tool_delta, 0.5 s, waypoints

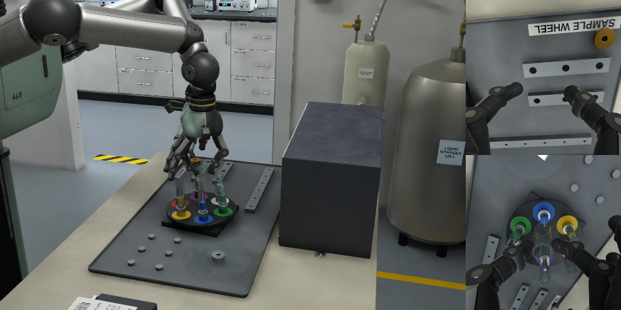R -68 501 1121, -1 100 -1, -98 -1 -21, 18, tips 0 -19 144, 23 77 145, 0 16 146, -23 82 144. L -103 574 1425, 0 100 -1, 41 1 91, 46, tips 0 33 144, 23 -102 129, 0 -31 146, -23 -102 129. Base. Camera 670, 0 38 92, 100 0 0

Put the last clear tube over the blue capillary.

R500501500500499500486t500509497i500500500m500488495r500497501 L548581546499501502501t500500500i500499500m500500500r500500500 B500500500
